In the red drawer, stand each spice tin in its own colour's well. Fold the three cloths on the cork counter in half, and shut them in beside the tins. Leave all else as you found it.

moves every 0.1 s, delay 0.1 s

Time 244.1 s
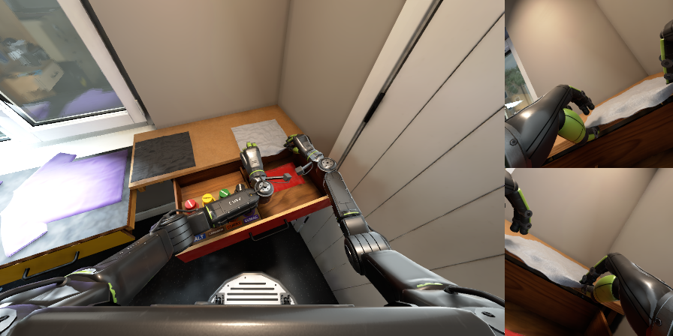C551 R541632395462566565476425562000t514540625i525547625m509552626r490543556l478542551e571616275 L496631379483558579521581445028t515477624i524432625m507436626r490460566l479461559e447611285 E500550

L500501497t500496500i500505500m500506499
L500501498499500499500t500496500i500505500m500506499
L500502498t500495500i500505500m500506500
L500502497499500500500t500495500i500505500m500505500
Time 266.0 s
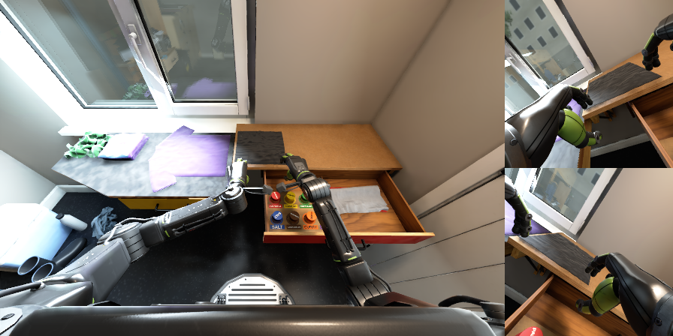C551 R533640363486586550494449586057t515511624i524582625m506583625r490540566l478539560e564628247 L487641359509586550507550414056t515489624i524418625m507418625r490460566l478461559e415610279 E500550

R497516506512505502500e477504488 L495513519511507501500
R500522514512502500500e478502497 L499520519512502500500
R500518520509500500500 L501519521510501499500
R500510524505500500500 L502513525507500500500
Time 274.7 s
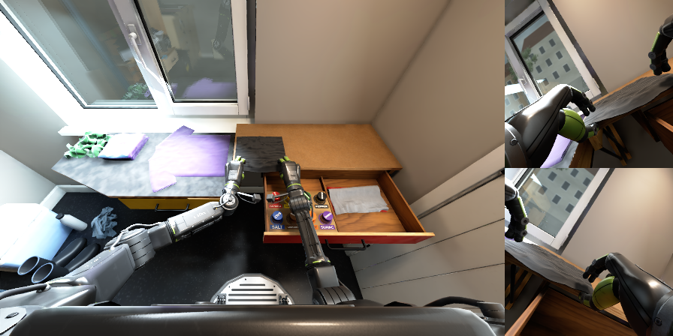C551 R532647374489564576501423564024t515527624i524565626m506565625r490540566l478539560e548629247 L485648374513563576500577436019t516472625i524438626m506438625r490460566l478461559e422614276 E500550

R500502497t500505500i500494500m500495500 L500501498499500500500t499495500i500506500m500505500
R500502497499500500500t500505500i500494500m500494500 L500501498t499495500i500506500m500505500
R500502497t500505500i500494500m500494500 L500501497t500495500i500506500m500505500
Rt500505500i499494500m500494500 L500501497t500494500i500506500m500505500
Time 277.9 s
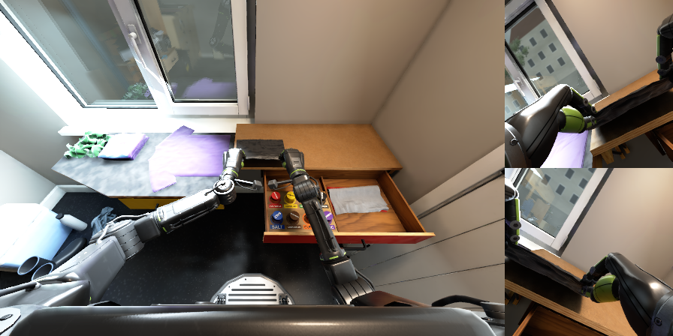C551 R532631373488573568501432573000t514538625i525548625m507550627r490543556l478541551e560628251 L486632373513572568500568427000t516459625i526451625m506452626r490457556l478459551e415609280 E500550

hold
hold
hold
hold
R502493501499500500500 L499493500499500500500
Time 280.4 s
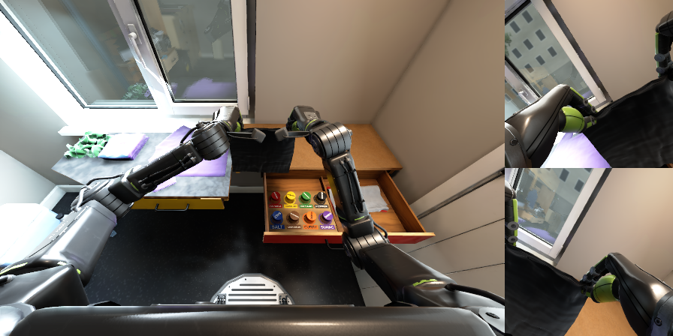C551 R532587365488585551501448586000t514538625i525548625m507550627r490543556l478541551e571614278 L486588366513585551500552414000t516459625i526451625m506452626r490457556l478459551e412588296 E500550

hold
hold
hold
hold
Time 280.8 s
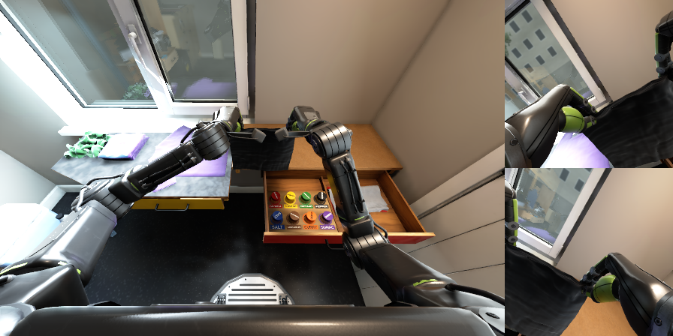C551 R532587365488585551501449586000t514538625i525548625m507550627r490543556l478541551e571614278 L486588365513585551500551414000t516459625i526451625m506452626r490457556l478459551e412588296 E500550

hold
hold
hold
hold
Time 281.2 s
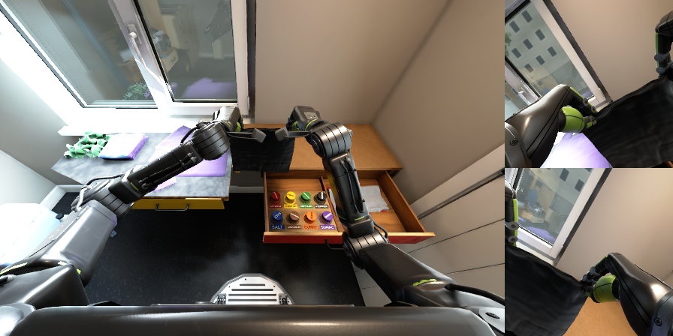C551 R532587365488585551501449586000t514538625i525548625m507550627r490543556l478541551e571614278 L486588365513585551500551414000t516459625i526451625m506452626r490457556l478459551e412588296 E500550

hold
hold
hold
hold
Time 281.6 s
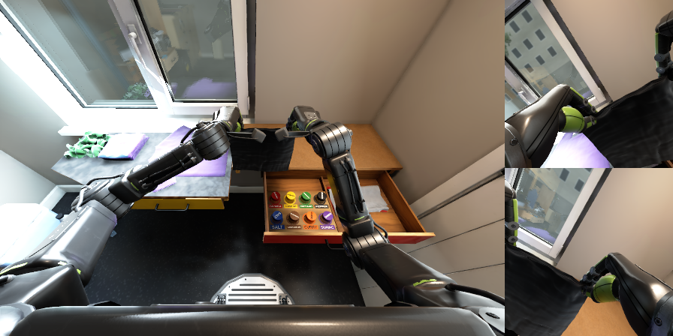C551 R532587365488585551501449586000t514538625i525548625m507550627r490543556l478541551e571614278 L486588365513585551500551414000t516459625i526451625m506452626r490457556l478459551e412588296 E500550

hold
hold
B501496495
B503486482
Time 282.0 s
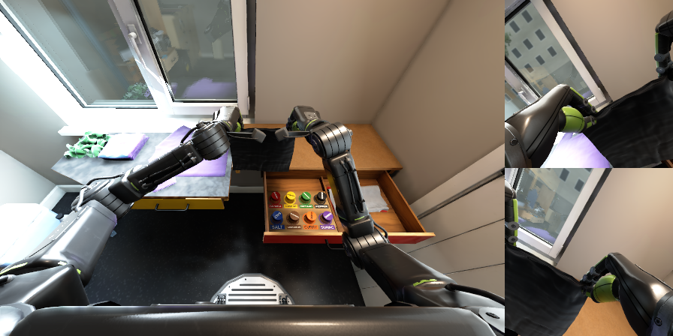C551 R532587365489585551501449586000t514538625i525548625m507550627r490543556l478541551e571614278 L486588365513585551500551414000t516459625i526451625m506452626r490457556l478459551e413588296 E500550

B506472466
B508459451
B509449440
B510444434
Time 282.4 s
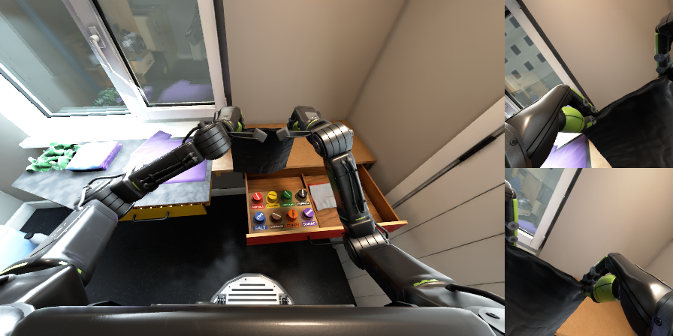C551 R533587365489585551501449586000t514538625i525548625m507550627r490543556l478541551e573614278 L487588366513585551500551414000t516459625i526451625m506452626r490457556l478459551e414588296 E500550

B510444433
B509448437
B507456447
B506467460
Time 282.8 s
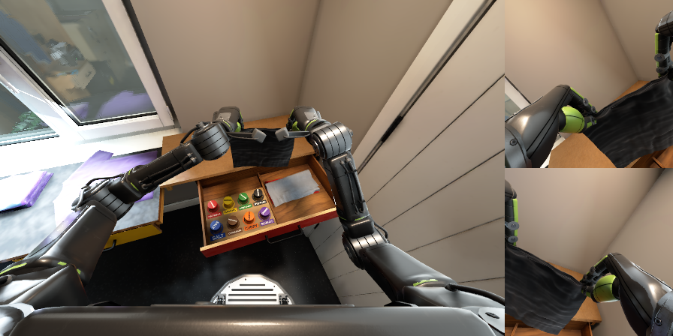C551 R532587365488585551501449586000t514538625i525548625m507550627r490543556l478541551e566614278 L485588365512585551499551414000t516459625i526451625m506452626r490457556l478459551e407588294 E500550

B504481476
hold
hold
hold
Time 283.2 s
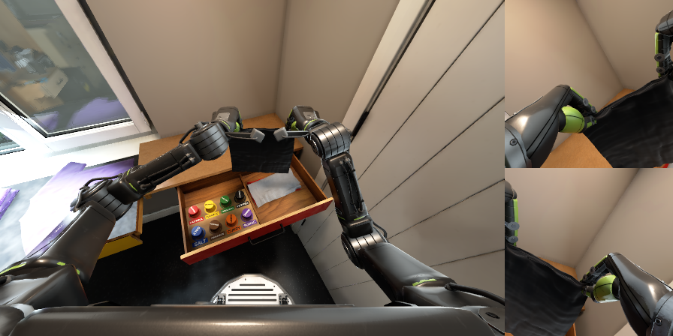C551 R531587365488585551501449586000t514538625i525548625m507550627r490543556l478541551e569614278 L485588365513585551500551414000t516459625i526451625m506452626r490457556l478459551e411588296 E500550

hold
hold
hold
hold
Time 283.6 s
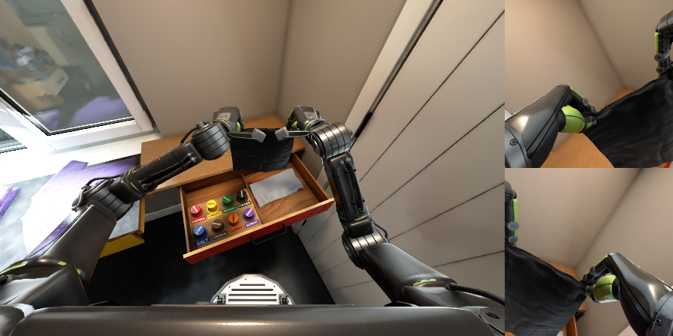C551 R532587365488585551501449586000t514538625i525548625m507550627r490543556l478541551e570614278 L486588365513585551500551414000t516459625i526451625m506452626r490457556l478459551e412588296 E500550

hold
hold
R499499499 L499499499
R500499499 L500499499
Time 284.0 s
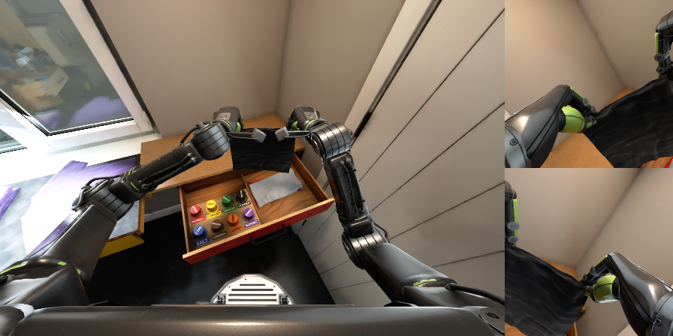C551 R532587365488585551501449586000t514538625i525548625m507550627r490543556l478541551e571614278 L486588365513585551500551414000t516459625i526451625m506452626r490457556l478459551e412588296 E500550

hold
hold
hold
hold
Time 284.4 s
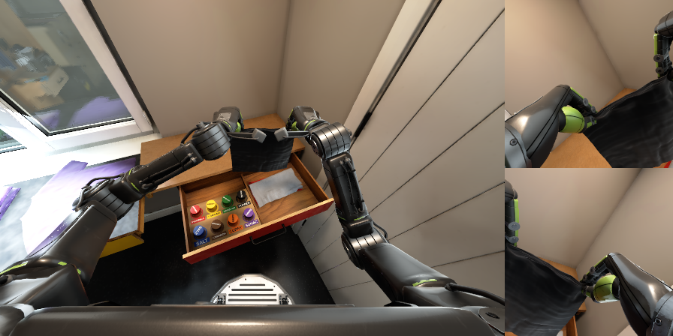C551 R532587365488585551501449586000t514538625i525548625m507550627r490543556l478541551e570614278 L486588365513585551500551414000t516459625i526451625m506452626r490457556l478459551e412588296 E500550

hold
hold
hold
hold
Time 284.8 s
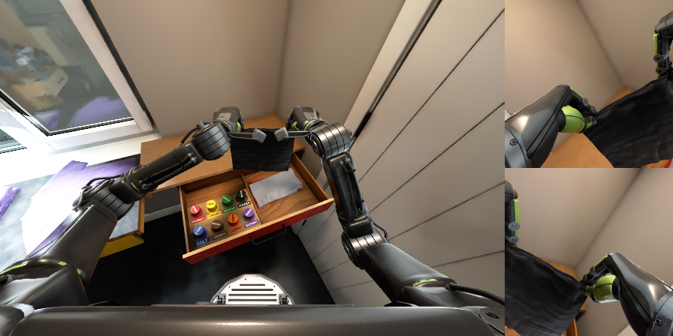C551 R532587365488585551501449586000t514538625i525548625m507550627r490543556l478541551e570614278 L486588365513585551500551414000t516459625i526451625m506452626r490457556l478459551e412588296 E500550

hold
hold
hold
hold
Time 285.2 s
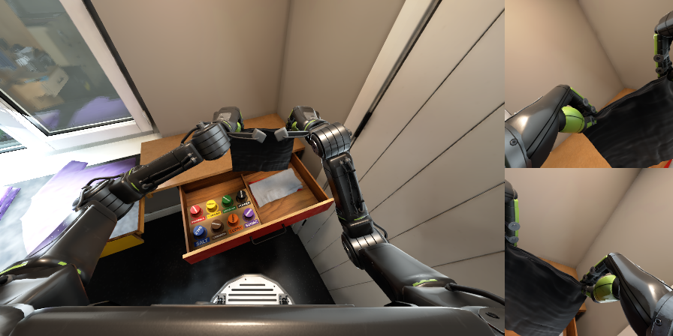C551 R532587365488585551501449586000t514538625i525548625m507550627r490543556l478541551e570614278 L486588365513585551500551414000t516459625i526451625m506452626r490457556l478459551e412588296 E500550

hold
hold
hold
hold
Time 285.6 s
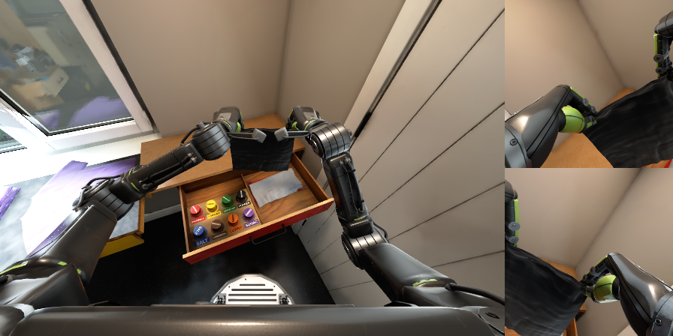C551 R532587365488585551501449586000t514538625i525548625m507550627r490543556l478541551e570614278 L486588365513585551500551414000t516459625i526451625m506452626r490457556l478459551e412588296 E500550

hold
hold
hold
R506498501500498500500 L505499498500498500500
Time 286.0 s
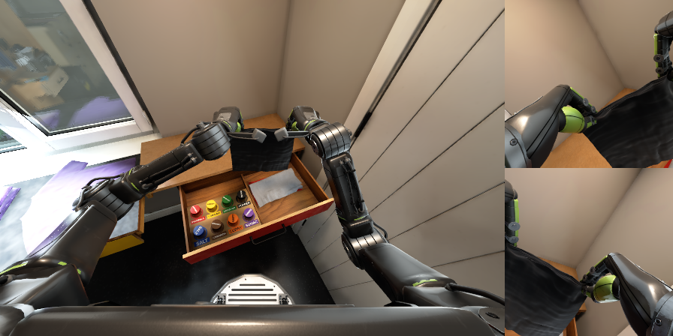C551 R532587365488585551501449586000t514538625i525548625m507550627r490543556l478541551e570614278 L486588365513585551500551414000t516459625i526451625m506452626r490457556l478459551e412588296 E500550

R512499503500496500500 L511499495499496500500
R519500504499494500500 L518500493499494500500
R523501505499493500500 L522501491499492500500
R524501504499491500500 L523503489499491500500
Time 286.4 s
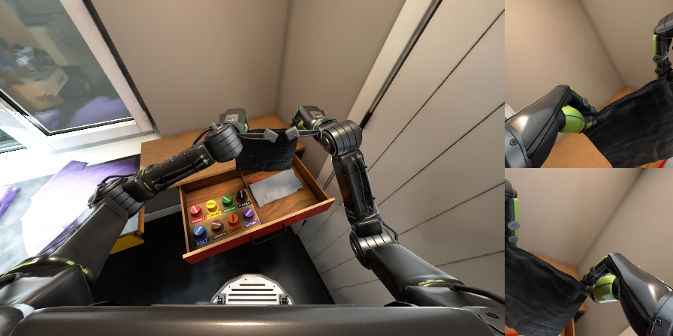C551 R538588367484586549494450586000t514538625i525548625m507550627r490543556l478541551e578612277 L493589363509586550507550414000t516459625i526451625m506452626r490457556l478459551e422590299 E500550

R523502502499490500500 L522503487499490500500
R521503500500490499500 L520505485499490500500
R518504499500491499500 L518506484499491500500e529501504
R514506497499493500500 L514507483499492500500
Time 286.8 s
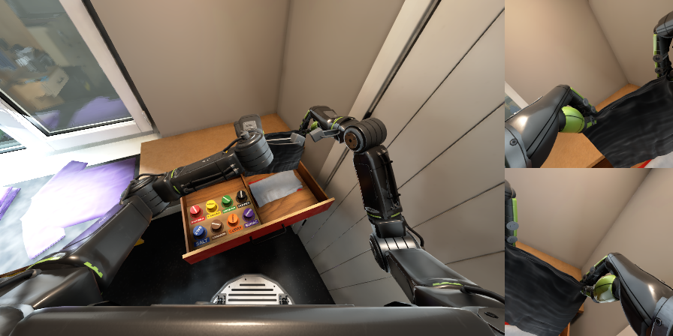C551 R546590368478587545481451585000t514538625i525548625m507550627r490543556l478541551e587609274 L502591357501587550519549415000t516459625i526451625m506452626r490457556l478459551e436591302 E500550

R512507495499494500500 L512508482499494500500
R511509492500494499500 L511511481499495500500
R512512489500494499500 L510513481499495499500
R511514488500495500500 L508515481499495499500
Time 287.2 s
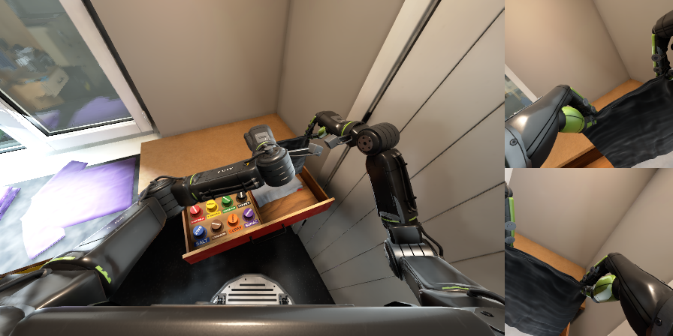C551 R551596364474587541473453584000t514538625i525548625m507550627r490543556l478541551e593609268 L508597349497587549528548417000t516459625i526451625m506452626r490457556l478459551e445594300 E500550

R509514488500496500500 L507515482499496500500
R507511490500497499500 L505512485499497500500
R505508492500497499500 L502509489499497500500e508510492
R503504495 L499505494
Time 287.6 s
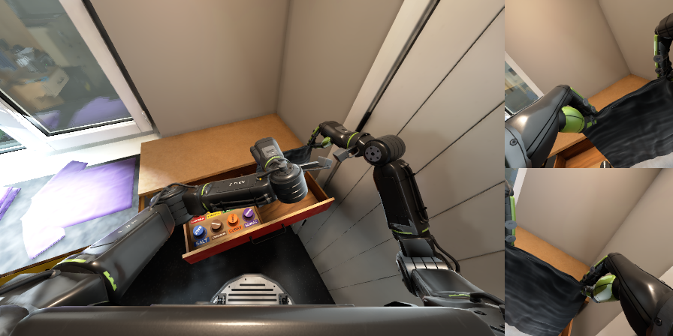C551 R553600360472588540469453583000t514538625i525548625m507550627r490543556l478541551e596610262 L510601344495588548532547418000t516459625i526451625m506452626r490457556l478459551e449598297 E500550

R502500498
hold
hold
hold
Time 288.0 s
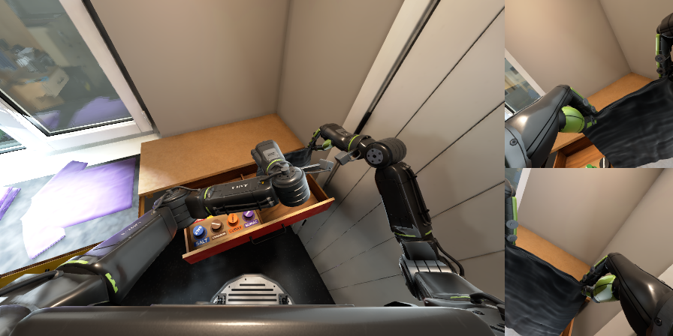C551 R553601360472588539468453582000t514538625i525548625m507550627r490543556l478541551e597610261 L510602343495588548532547418000t516459625i526451625m506452626r490457556l478459551e450599297 E500550

hold
hold
hold
hold
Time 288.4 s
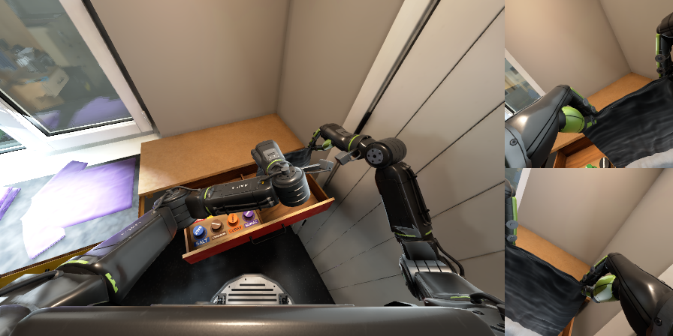C551 R553601360472588539468453582000t514538625i525548625m507550627r490543556l478541551e597610261 L510602343495588548532547418000t516459625i526451625m506452626r490457556l478459551e450599297 E500550

hold
hold
hold
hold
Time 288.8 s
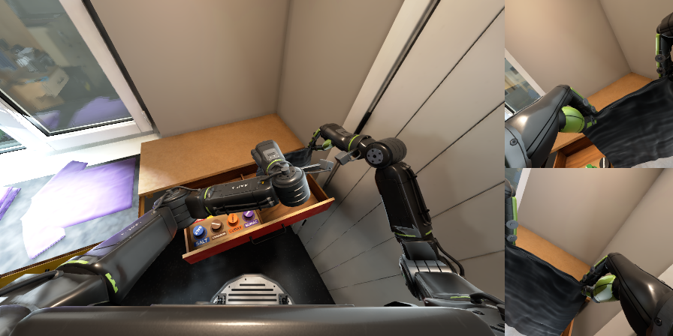C551 R553601360472588539468453582000t514538625i525548625m507550627r490543556l478541551e597610261 L511602343495588548532547418000t516459625i526451625m506452626r490457556l478459551e450599297 E500550

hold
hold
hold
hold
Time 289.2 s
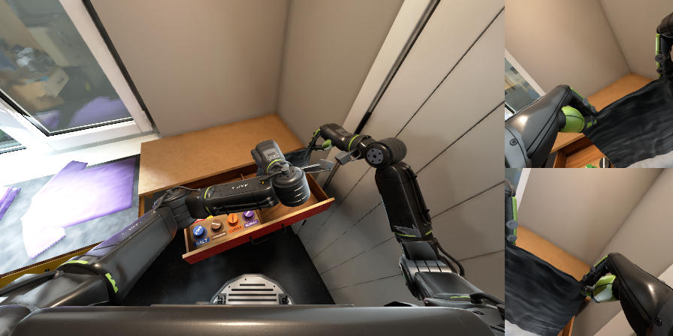C551 R553601360472588539468453582000t514538625i525548625m507550627r490543556l478541551e597610261 L511602343495588548532547418000t516459625i526451625m506452626r490457556l478459551e450599297 E500550

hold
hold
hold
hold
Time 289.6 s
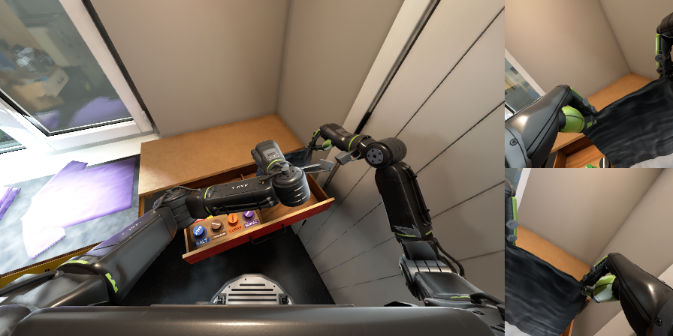C551 R553601360472588539468453582000t514538625i525548625m507550627r490543556l478541551e597610261 L511602343495588548532547418000t516459625i526451625m506452626r490457556l478459551e450599297 E500550

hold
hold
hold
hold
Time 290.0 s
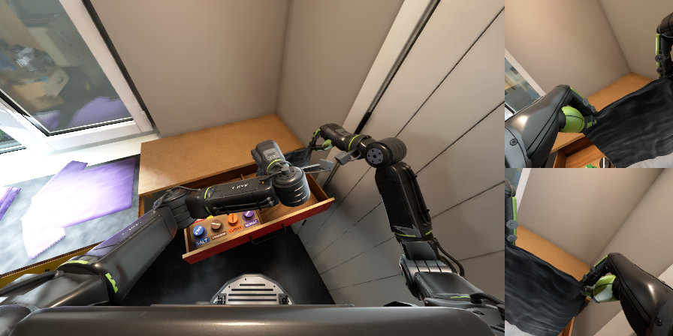C551 R553601360472588539468453582000t514538625i525548625m507550627r490543556l478541551e597610261 L511602343495588548532547418000t516459625i526451625m506452626r490457556l478459551e450599297 E500550

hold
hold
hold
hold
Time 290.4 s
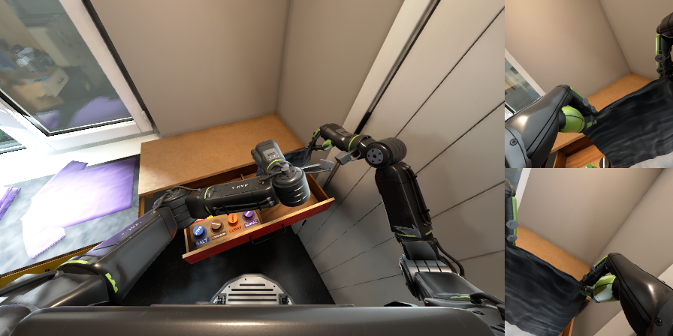C551 R553601360472588539468453582000t514538625i525548625m507550627r490543556l478541551e597610261 L511602343495588548532547418000t516459625i526451625m506452626r490457556l478459551e450599297 E500550

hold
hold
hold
R503502499 L499503498
R505506499 L501507497
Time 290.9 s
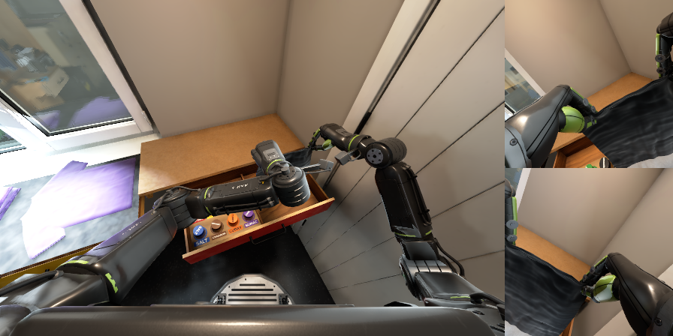C551 R554602359472588539468453582000t514538625i525548625m507550627r490543556l478541551e597611261 L511602343495588548532547418000t516459625i526451625m506452626r490457556l478459551e450599296 E500550

R506511498 L503512497
R506514498 L503516498
R505517500 L501519499
R502519501499500499500 L498520500
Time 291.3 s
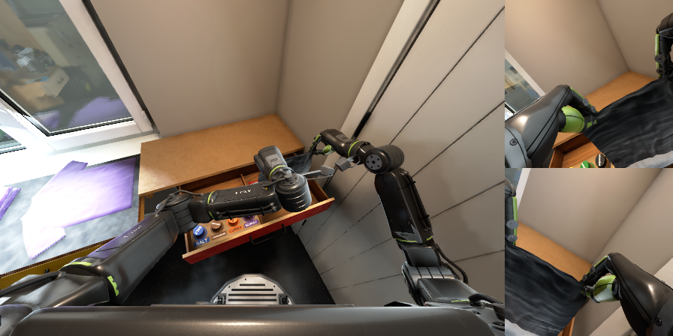C551 R555608359472588539468453582000t514538625i525548625m507550627r490543556l478541551e597612257 L513609343495588548532547418000t516459625i526451625m506452626r490457556l478459551e451602294 E500550

R500518503 L496520502499500500500
R499517505499501499500 L495519505498500499500
R497516509 L494517509
R496514513499500499500 L493515512499501500500
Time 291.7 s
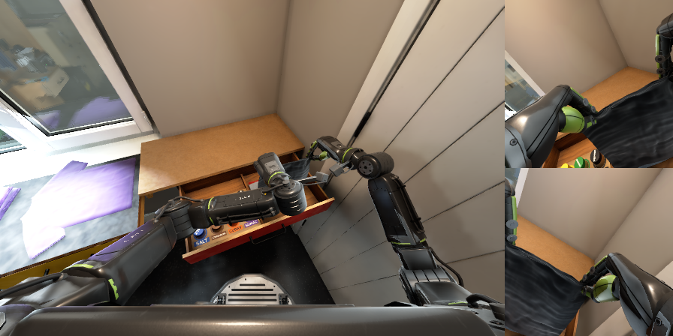C551 R555616361473589537468455584000t514538625i525548625m507550627r490543556l478541551e595614257 L512617345495588546532545417000t516459625i526451625m506452626r490457556l478459551e449605292 E500550

R495512515 L492514514499501500500e490500501
R494512516 L491514516e490499502
R494511516500500499500 L491514516499500499500
R494512516499500499500 L491514515498500499500
